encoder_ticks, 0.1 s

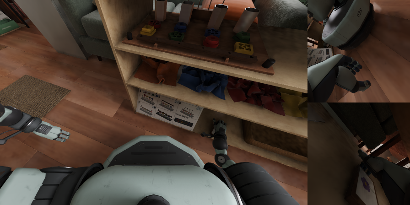R joints 146 132 -14 115 -46 43 -136, 360 -435 39, 31 -23 -92, 74 -55 39, 0, tips 54 80 67, 19 68 88, 5 70 93, -11 66 89. L joints -6 131 141 111 30 -51 -172, 250 468 216, 5 17 -98, 26 95 18, 36, tips 13 -15 104, 17 -64 105, 3 -64 105, -11 -64 102. Torso joints 22. Base. Head 0 57. Camera 120 1 741, 54 0 -84, 0 -100 0
3709,3552,1885,3356,1526,2534,506,0,54,80,67,19,68,88,5,70,93,-11,66,89,1977,3535,3647,3306,2394,1471,88,36,13,-15,104,17,-64,105,3,-64,105,-11,-64,102,22,0,0,2048,2047,2699

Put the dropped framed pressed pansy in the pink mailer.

3708,3552,1884,3353,1531,2535,511,0,54,80,67,20,68,88,4,67,93,-11,66,89,1977,3536,3647,3306,2394,1471,88,36,13,-15,104,17,-64,105,4,-64,105,-11,-64,103,21,0,7,2041,2047,2699
